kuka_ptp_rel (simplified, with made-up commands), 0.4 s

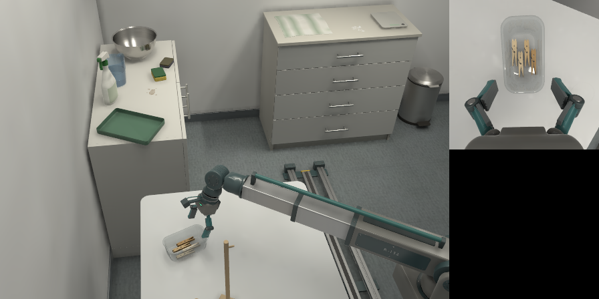R joints 32 93 163 163 18 -81 -56, 794 -384 42, 35 15 -93, 39 -92 0, 96. Torso joints 518. Base. Camera 840 807 1388, -9 -77 -64, -99 12 0

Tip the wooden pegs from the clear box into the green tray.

PTP_REL {A1 -0.78, A2 -2.47, A3 3.8, A4 3.8, A5 -0.01, A6 2.59, A7 -0.03}
